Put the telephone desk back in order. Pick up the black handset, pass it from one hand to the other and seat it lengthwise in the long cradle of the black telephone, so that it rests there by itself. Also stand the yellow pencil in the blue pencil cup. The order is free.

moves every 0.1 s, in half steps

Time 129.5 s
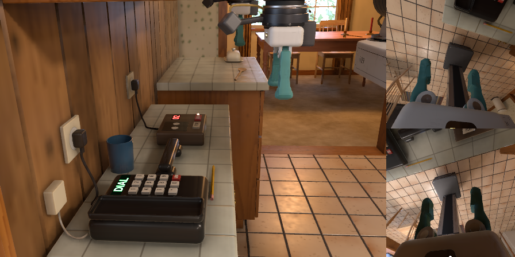C520 R532528491500600500509500600072e601438485 L535535389500600500508500600072e599436391

R502498500 L502498500
R498508498500494502500 L500502504502504502500
R490524497503484506500 L495508510504512504500
R482542496503474508500 L492514519507522507500
R473554494505466510500 L486518525507528509500
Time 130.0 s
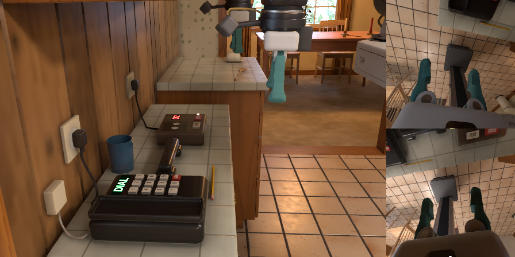C520 R529533490497600501497499600072e599439485 L534537391497600503518497598072e598437391

R471560495505462514500 L484520528509530511500
R469564495505460514500 L485520529511532511500
R471564495505458514500 L486520527511532513500
R469562495505458514500 L485520529511532513500
R471562495505460516500 L485520529509532513500
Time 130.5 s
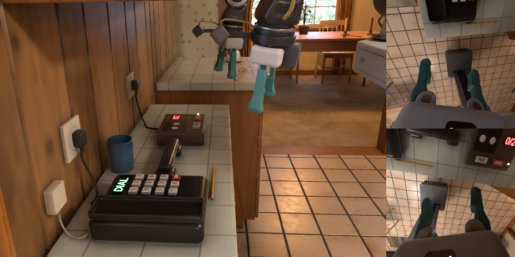C520 R521549489486599502464493593072e589446486 L530543398490599513544492590072e594438390

R471562493505460514500 L485520529509532511500
R469562493505460514500 L485520529511534511500
R467560493505460514500 L485520529511534511500
R467556493505460514500 L484520528511532513500
R467552493505460514500 L486520527511532513500
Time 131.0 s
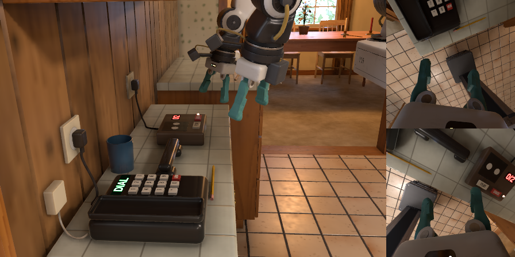C520 R513564487476597500437484576072e580454489 L525548405486596525567491573072e588442386

R465550493505458516500 L487520529511532511500
R463550491503458516500 L487520529511532511500
R461546491505460514500 L487520529511532511500
R461544489505460514500 L487520529511532513500
R461540489505460514500 L487520529509532513500
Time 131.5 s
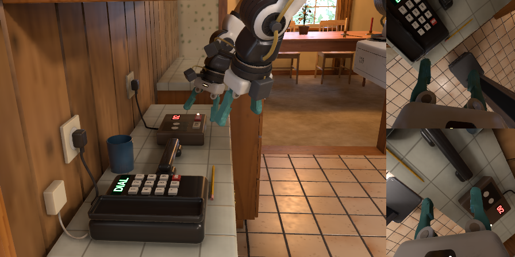C520 R505575485468595495419475553072e572466493 L522553411486592536584492554072e581447380

R459538490505460514500 L486520527509532511500
R459536492505460514500 L486520527509532511500
R459534492503460514500 L488518525511530511500
R461530493503464514500 L490516523509526509500
R465524493503468512500 L492514521509524507500
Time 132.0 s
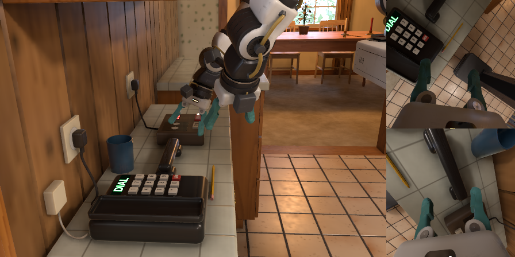C520 R494585482461591486409464520072e568479500 L518558418489588547596497528072e575455374

R471520493503472510500 L494512519507520507500
R477516494503478508500 L495510514507516507500
R486510497503486506500 L497506510505510506500
R494504499 L499502506502506502500
R498500500500498502500
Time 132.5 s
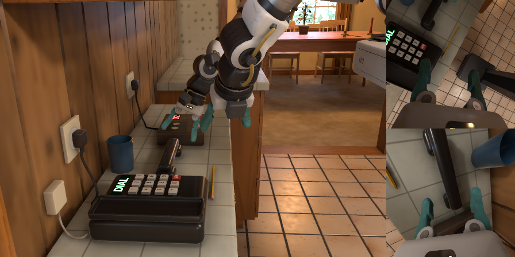C520 R489588481459590483409460507072e567487503 L517561421491586551598500518072e572460371

R502498500
hold
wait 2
L504496500
R504496500
L504496500
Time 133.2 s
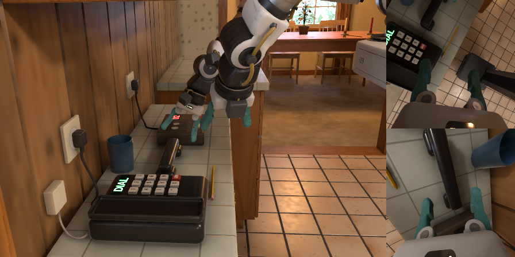C520 R489588481459589482409459507072e567487503 L517560421491586551598500518072e572460371

hold
hold
R500502500500500500484
R492518497
R481538492
R477548488
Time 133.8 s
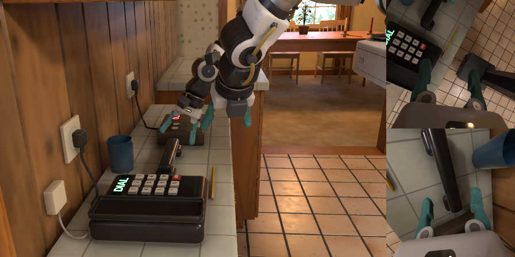C520 R488590481459589482409460507072e566492502 L517560421491586551598500518072e572460371

R477550488
R481540492
R487532493
R494516497
hold
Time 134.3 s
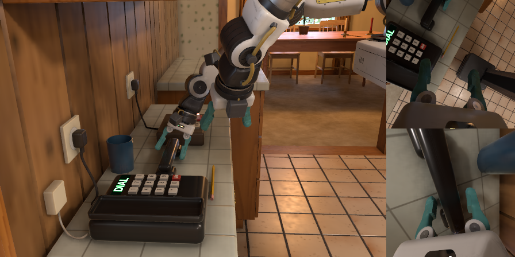C520 R483601479459590482409460507056e564504499 L517560421491586551598500518072e572460371

R502498500
R502498502500500502460
R502498502500500500460
R502498500500500500460
hold
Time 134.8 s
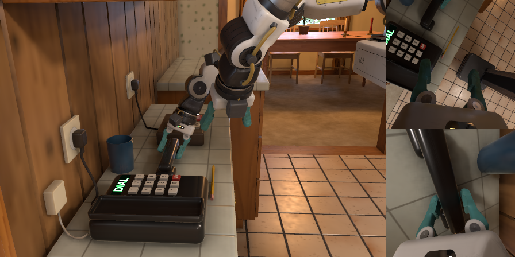C520 R483601479459589482409459507037e564505499 L517560421491586551598500518072e572460371

R502498500500500500463
hold
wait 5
R510472499
R518444498
R528414496500498502500
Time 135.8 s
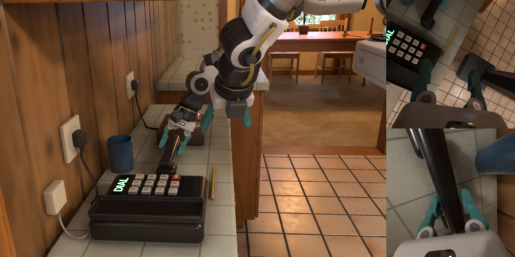C520 R484597479459589483409459507036e564499500 L517560421491586551598500518072e572460371

R537400489500496500500
R548398472500492500500
R556410449500488498500
R561440422498484498500
R564468406498482498500
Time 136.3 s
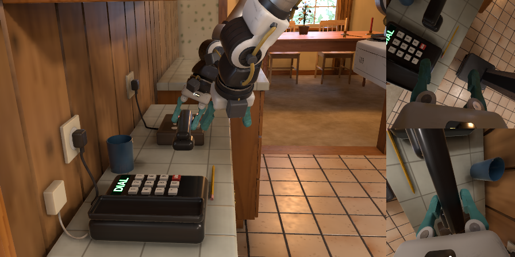C520 R495576470460589480409459501036e569474498 L517560421491586551598500518072e572460371

R561490398500482500500
R559496398500482500500
R554500409500482500500
R549500419500484500500
R540500436500488500500
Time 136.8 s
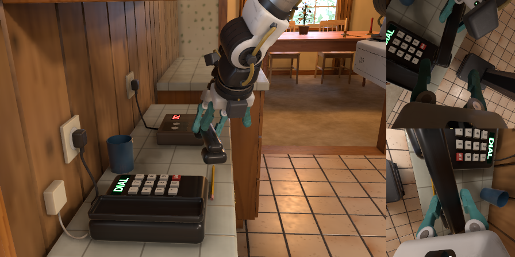C520 R508576447463589475410459487036e570468484 L517560421491586551598500518072e572460371

R534498449498490498500
R521498470
hold
hold
hold
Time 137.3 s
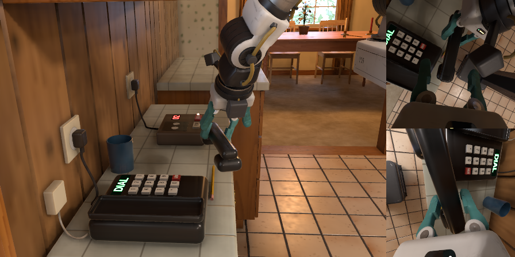C520 R512576440465589472410460484036e571467480 L517560421491586551598500518072e572460371

hold
L501522514
L498544526
L497558534500502502500
L497552534
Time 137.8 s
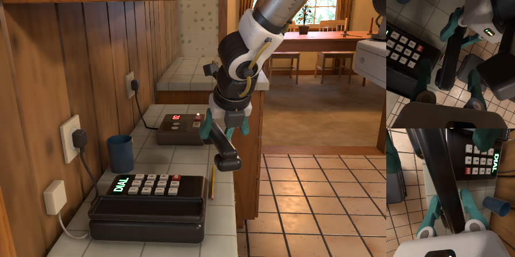C520 R512576440465589472410460484036e571467480 L516567425491586551599500517072e568465372

L499544528
L500534522
L501518512
hold
hold
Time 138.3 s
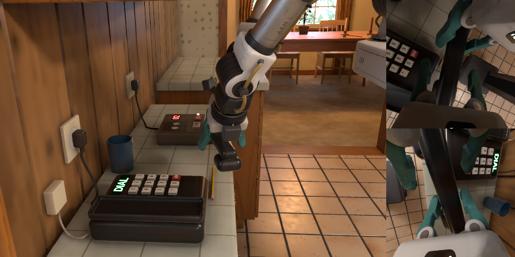C520 R512576440465589472410460484036e571467480 L516575429491585551599500517072e564471375

L502498502500500500460
L502498502500500500460
L502498502500500500460
L502498500500500500460
L502498500500500500460
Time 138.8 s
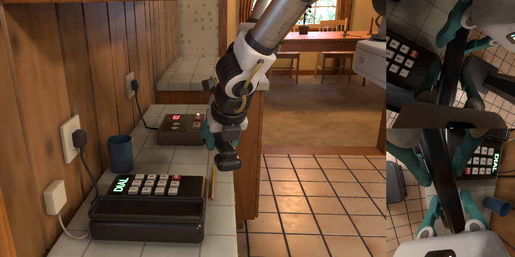C520 R512576440465589472410460484036e571467480 L516575429491585551599500517034e564471375

hold
hold
hold
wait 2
R502498502500500502536
hold
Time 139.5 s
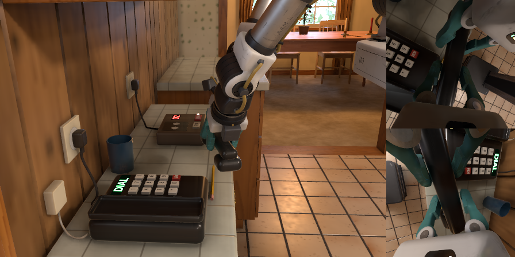C520 R512576440465589472410459484036e571467480 L516575429491585551599500517033e564471375

hold
hold
hold
R502498500500500500500
hold
hold
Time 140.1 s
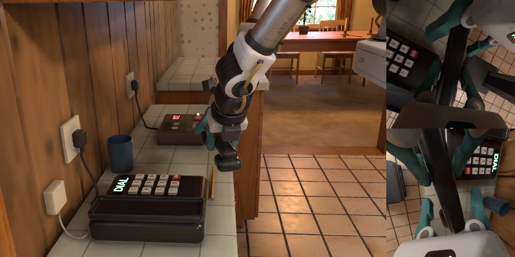C520 R512576440465589473410459484072e571467480 L516575429491586551599500517033e564471375

R505490506
R511474513
R516456523
R521442530
R523438534 L498496496500494500500
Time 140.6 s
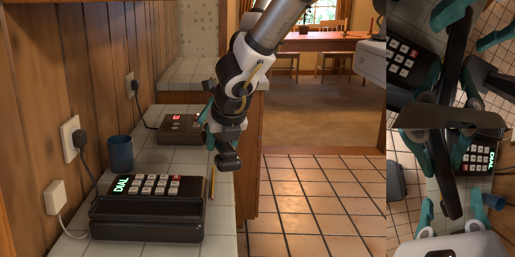C520 R514569444464589473410459484072e574461484 L516575429491586551599500517033e564471375

R521442532 L487496487500484500500
R514460523502502498500 L476496478500474500500
R505480512503504492500 L469496469500466502500
R498494504507508487500 L465496465500460502500
R494500503509512483500 L465496463500458500500
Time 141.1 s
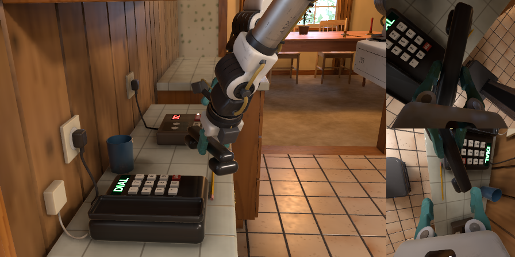C520 R517561448467591476408463485072e579455489 L510575424480586548592500538033e565470374

R492504503511514483500 L465494463500460500500
R492506501510514481500 L465494463500460500500
R492508501510514481460 L465494463500460500500
R494512499510514481460 L465494463500458500500
R494520497511514483460 L465496463500460502500
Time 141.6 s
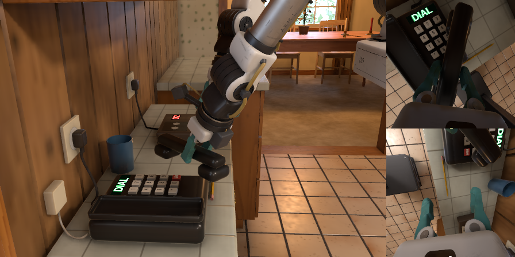C520 R514563449480597487402479494072e575459484 L500574415466586538574500567033e565469375

R493528495511514483500 L465496463500460502500
R495542490511514483500 L465498463500460500500
R495556484509512485500 L467500463500458500500
R496564480507508489500 L469502465500458500500
R498568478505506491461 L469506467500458500500
